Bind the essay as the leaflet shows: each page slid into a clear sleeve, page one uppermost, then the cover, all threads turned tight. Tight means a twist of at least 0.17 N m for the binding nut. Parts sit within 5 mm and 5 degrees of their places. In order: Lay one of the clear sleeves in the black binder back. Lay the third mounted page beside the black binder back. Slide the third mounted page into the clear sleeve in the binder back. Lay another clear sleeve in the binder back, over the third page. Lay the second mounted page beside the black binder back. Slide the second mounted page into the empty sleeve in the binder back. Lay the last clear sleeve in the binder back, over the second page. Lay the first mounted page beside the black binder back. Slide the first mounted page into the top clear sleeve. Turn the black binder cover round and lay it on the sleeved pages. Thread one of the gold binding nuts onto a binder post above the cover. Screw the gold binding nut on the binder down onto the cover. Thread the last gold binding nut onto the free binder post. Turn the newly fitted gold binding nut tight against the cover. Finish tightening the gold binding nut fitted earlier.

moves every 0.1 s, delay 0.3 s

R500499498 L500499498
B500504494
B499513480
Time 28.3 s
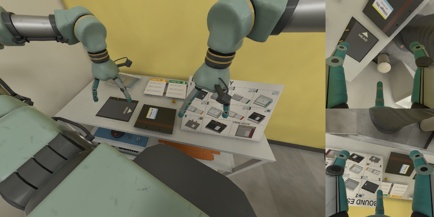C549 R535563314500600500414500552142t500418647i571541647m429541647e592498272 L449574343500600500586500448142t500582647i571459647m429459647e388510308 E531549

B498525461
B497535446
L496500501 B497541438
B498541439
B498535447
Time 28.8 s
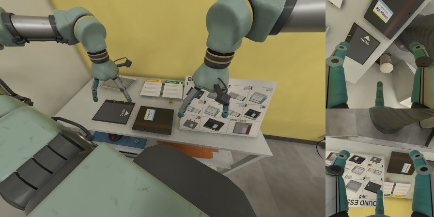C549 R534563314500600500414500552142t500418647i571541647m429541647e591498274 L449574343500600500586500448142t500582647i571459647m429459647e386510306 E531549

R504499499 B498524462
B499512481
B498508487
B495514476
B491526457
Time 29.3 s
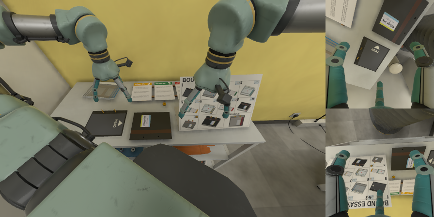C549 R536563313500600499414501552142t500418647i571541647m429541647e594498271 L450575342500600499586499449142t500582647i571459647m429459647e390509306 E531549

B488535444
B487539439
B488537441
B490531450
B493520466
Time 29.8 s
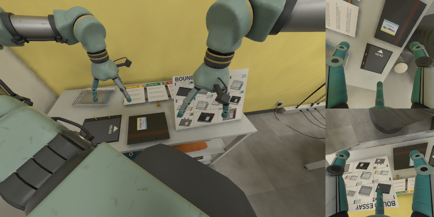C549 R534563314500600500414500552142t500418647i571541647m429541647e592498275 L449574343500600500586500448142t500582647i571459647m429459647e387510305 E531549

B497509485
hold
hold
hold
hold
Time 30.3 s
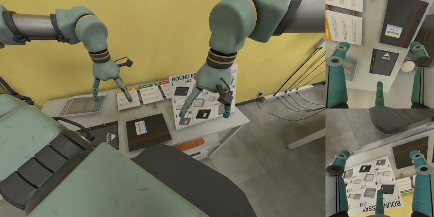C549 R536563313500600500414500552142t500418647i571541647m429541647e594498271 L450574342500600500586500448142t500582647i571459647m429459647e390509308 E531549

hold
hold
hold
Lt500499500i498501500m502501500
Lt500498500i495503501m505503501
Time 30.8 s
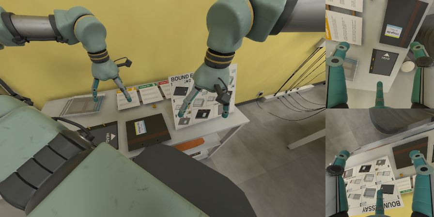C549 R535563314500600500414500552142t500418647i571541647m429541647e592498272 L449574343500600500586500448142t500582647i571459647m429459647e388510308 E531549

Lt500480506i482510505m518510505
Lt500473507i482511505m518511505
Lt500473505i483510503m517510503
Lt500469501i489506501m511506501
Lt500466496i492504500m508504500
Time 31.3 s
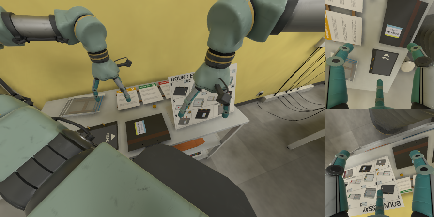C549 R535563314500600500414500552142t500418647i571541647m429541647e592498272 L449574343500600500586500448125t500571650i561465650m439465650e388510308 E531549

Lt500466492i493504499m507504499
Lt500468488i494503499m506503499
Lt500470483i495503498m505503498
Lt500473480i495503498m505503498
Lt500477478i495503498m505503498
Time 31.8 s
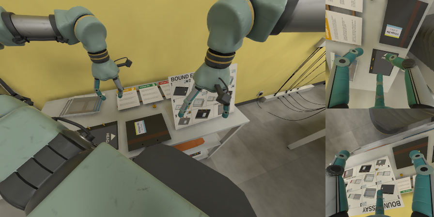C549 R535563314500600500414500552142t500418647i571541647m429541647e592498272 L449574343500600500586500448064t500519648i544475651m456475651e388510308 E531549

Lt500482481i495503498m505503498
Lt500485484i496503498m504503498
Lt500490483
Lt500494490i499501499m501501499
Lt500498494
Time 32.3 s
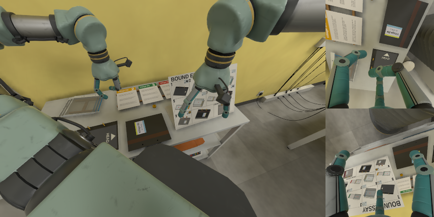C549 R535563314500600500414500552142t500418647i571541647m429541647e592498272 L449574343500600500586500448053t500479618i536479648m464479648e388510308 E531549

L500497497t500500496
hold
Lt500501496
Lt500500496
hold
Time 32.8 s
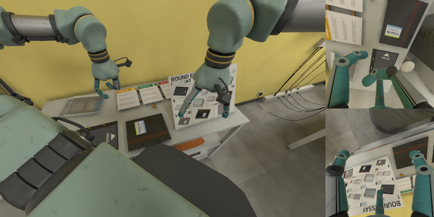C549 R535563314500600500414500552142t500418647i571541647m429541647e592498272 L449574342500600500586500448055t500472603i534480647m466481647e388510308 E531549

hold
hold
L499499500t500500501
L497498503501499499500
L494498508501497499500t500500502
L490498514502495498500t500500502
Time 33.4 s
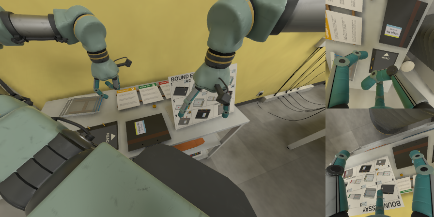C549 R535563314500600500414500552142t500418647i571541647m429541647e592498272 L449574342500600500586500448055t500472599i534480647m466480647e388510308 E531549

L485498520503494498500t500500502
L479499526504492497500
L472500531505490497500
L465502536506489497500
L457504538506488498500e489516493
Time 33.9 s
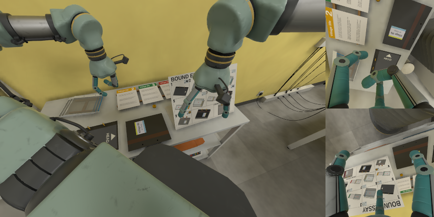C549 R535563314500600500414500552142t500418647i571541647m429541647e592498272 L446574348502600502588499453055t500472602i534480647m466480647e387511307 E531549

L450507539506487498500e489520494
L443511539505486499500e489523495
L437516538505485500500e490524496
L431520535504485501500e491527498
L427525530503485502500e492527499
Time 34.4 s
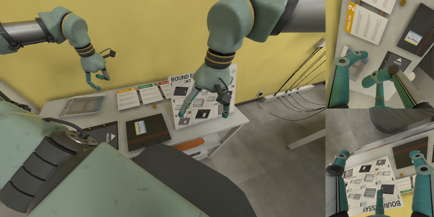C549 R535563314500600500414500552142t500418647i571541647m429541647e592498272 L430576363506599510595497468055t500472602i534480647m466480647e382517303 E531549

L424529525502485504500e494528502
L423532520501486506500e496528504
R500499498 L423535515500487507500e497529504
L424536509499488508500e499527508
L426536504497489509500e501526508
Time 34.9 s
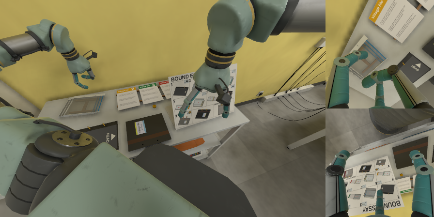C549 R535563314500600500414500552142t500418647i571541647m429541647e592498272 L401586377502599515599499488055t500472602i534480647m466480647e378527301 E531549

L430534499496490510500e502525509
L434531495495491510500e504523511
L439527492495493511500e504519510
L444523489495494511500e505515512
L449518488495495511500e505513511
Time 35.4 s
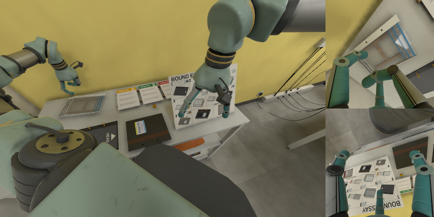C549 R535563313500600500414500552142t500418647i571541647m429541647e592498272 L371601381490599511599510504055t500472602i534480647m466480647e378537303 E531549

L455514487495495510500e505512512
L460509488495496509500e506510512
L466506488495497508500e506508512
L472503489496498507500e506506511
L478501490496498506500e505506509
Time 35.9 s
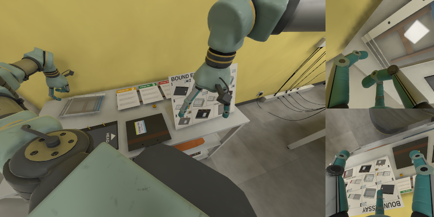C549 R535563313500600500414500552142t500418647i571541647m429541647e592498272 L349609377475597502596524511055t500472602i534480647m466480647e379543307 E531549

L484499492497498505500
L490499494
hold
L499498498500500501500
hold
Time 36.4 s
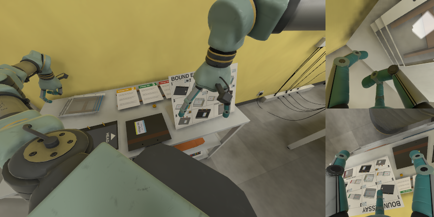C549 R535562313500600500414500552142t500418647i571541647m429541647e592498272 L338610373467594495594533513055t500472602i534480647m466480647e381545309 E531549

hold
hold
hold
L501508498
L501518498
L501530497
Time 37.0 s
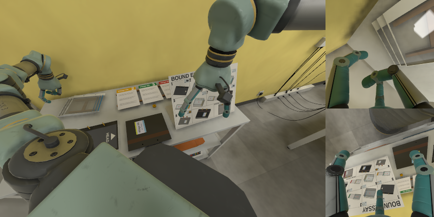C549 R535562313500600500414500552142t500418647i571541647m429541647e592498272 L337610373466594495593534513055t500472602i534480647m466480647e381545310 E531549

L502536497
L502537497
L501533497501500500500
L501526498
L502520498
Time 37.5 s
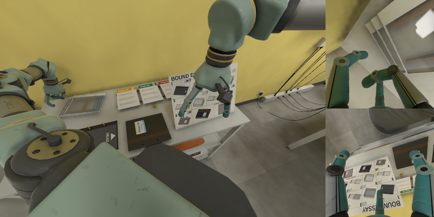C549 R535562314500600500414500552142t500418647i571541647m429541647e592498272 L337620373466594495593534513055t500472602i534480647m466480647e382547311 E531549

L508512499
L514505500
L519500501
L521498501
L522498502
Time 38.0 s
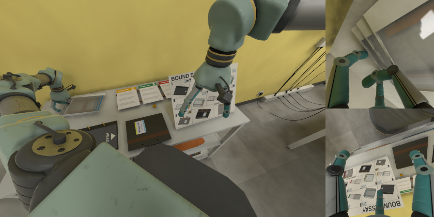C549 R535562313500600500414500552142t500418647i571541647m429541647e592498272 L338631373466594495593534513055t500472602i534480647m466480647e384550314 E531549

L522498501
L521498501i499501500
L522498501m501500500
L522498502
L521498502
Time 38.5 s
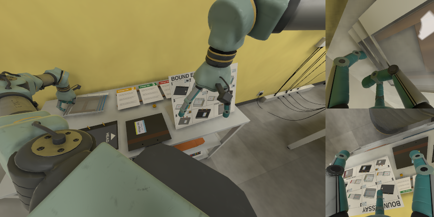C549 R535562313500600500414500552142t500418647i571541647m429541647e592498272 L346631374466594496593534513056t500472602i534480647m466480647e383548312 E531549

L515498501m500501500
hold
L500498498i500501499
L496496497
L494486497i501501500
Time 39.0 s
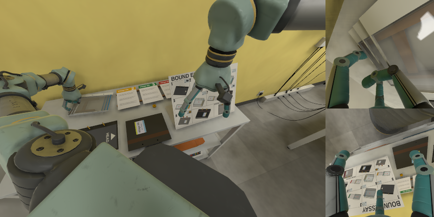C549 R535562313500600500414500552142t500418647i571541647m429541647e592498272 L354631375466594496593534513055t500472602i534480647m466480647e382548312 E531549

L497475499500502500500i501500500
L506471505500511501500
L516475511501521501500i500499500
L524483516501530502500
L529490520501536502500
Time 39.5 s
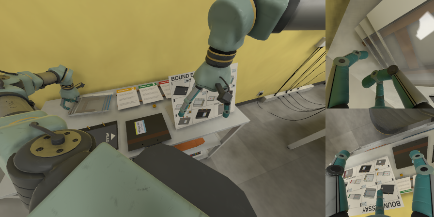C549 R535562313500600500414500552142t500418647i571541647m429541647e592498272 L353626375466594496593534512055t500472602i534481646m466481647e382547311 E531549

L531493522501539502500
L532495523501540501500
L532496523501540501500
L532496523501540501500
L532496523501540501500
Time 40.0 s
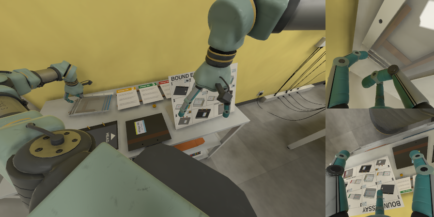C549 R535562314500600500414500552142t500418647i571541647m429541647e592498272 L363621383466593512589536471055t500472602i534480646m466481647e380544308 E531549

L532496523501540502500
L530496521501537501500
L527496519501534501500
L521496515501528501500
L516497512501521501500
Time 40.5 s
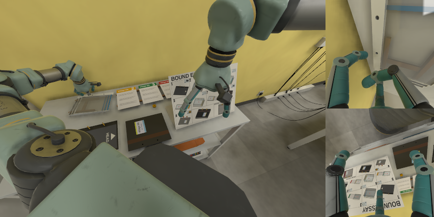C549 R535562313500600500414500552142t500418647i571541647m429541647e592498272 L376620393476592530559538429055t500472602i534480646m466481647e380544308 E531549

L510497507501513501500
hold
hold
hold
hold
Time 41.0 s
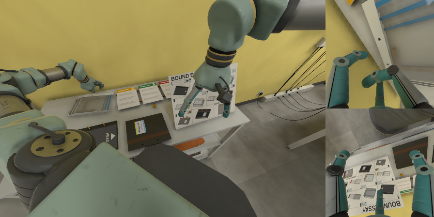C549 R535562313500600500414500552142t500418647i571541647m429541647e592498272 L383620399486592537531540414055t500472602i534480646m466481647e381545310 E531549

hold
L499503498500504499500
L499509498500508499500
L497517499500512499500
L498522499500513500500
L498524499500511500500
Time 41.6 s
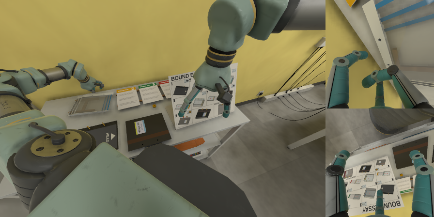C549 R535562313500600500414500552142t500418647i571541647m429541647e592498272 L384620399487592537530540413055t500472602i534480646m466481647e381545310 E531549

L500522498
L500515493
L502507489
L502501485
L502498484
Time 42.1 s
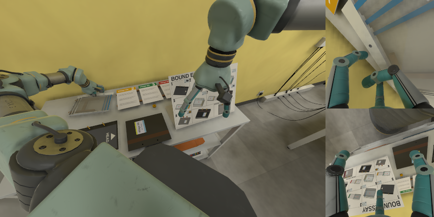C549 R535562313500600500414500552142t500418647i571541647m429541647e592498272 L383629399493592538517539409055t500472602i534480646m466481647e382547311 E531549

L502498483
L503498485m500500499
L502498488
hold
L500498500m500500501
